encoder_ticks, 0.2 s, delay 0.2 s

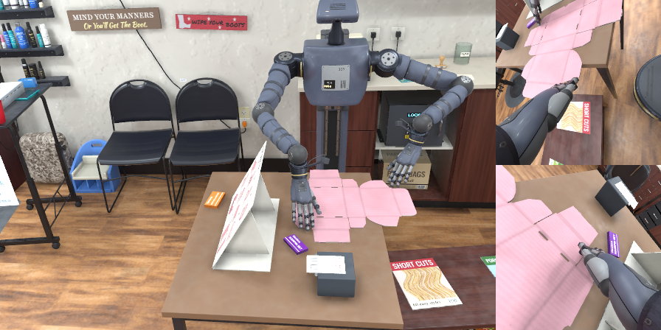R joints 69 17 -77 52 62 -62 23, 683 -127 816, -25 -6 -97, 94 21 -26, 28, tips 55 104 74, 26 140 101, 5 154 101, -18 145 97, -40 121 88. L joints 38 72 -60 118 68 -58 -1, 402 292 821, -19 19 -96, -68 68 27, 28, tips 55 -104 74, 26 -140 101, 4 -153 102, -18 -145 97, -39 -122 85. Torso joints 689. Base. Camera 2097 -93 1828, -86 -15 -49, -13 99 -6
2834,2246,1168,2637,2753,1342,2315,28,55,104,74,26,140,101,5,154,101,-18,145,97,-40,121,88,2482,2870,1362,3394,2821,1388,2036,28,55,-104,74,26,-140,101,4,-153,102,-18,-145,97,-39,-122,85,689,0,0,2048

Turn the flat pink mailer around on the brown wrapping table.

2833,2252,1167,2661,2748,1328,2333,28,55,104,74,27,144,96,4,153,103,-18,145,97,-40,122,85,2483,2851,1359,3381,2811,1384,2039,28,56,-104,74,26,-143,97,4,-153,102,-18,-145,97,-40,-123,85,689,0,0,2048
